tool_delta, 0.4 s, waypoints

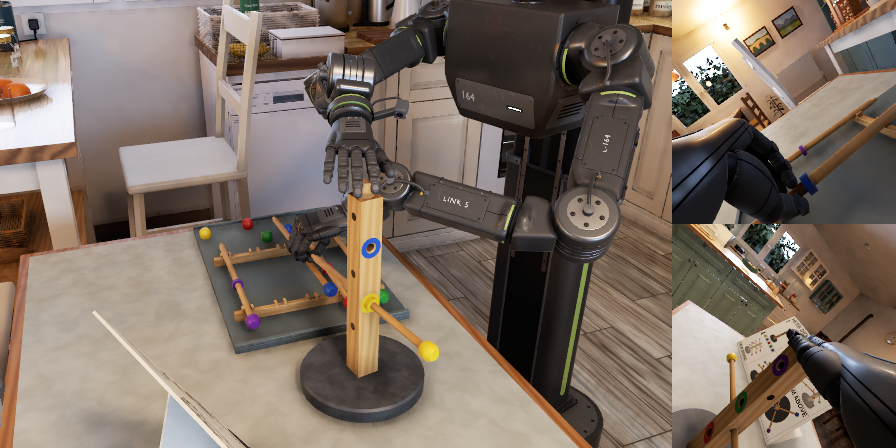R 34 355 803, 1 93 -36, 2 -36 -93, 25, tips 46 87 62, 24 120 82, 3 129 86, -15 123 80, -34 104 70. L -64 533 975, -39 92 6, 89 36 29, 5, tips 13 -17 106, 17 -34 96, 4 -34 94, -8 -29 84, -19 -33 80. Base. Camera 611, 0 44 90, 100 0 0

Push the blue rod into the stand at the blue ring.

R500495512506500500485i489494506m511478517r500500501l500500500 L441566443479515515495t501492499i500503498m500502499r500500500l502499500 B500500500
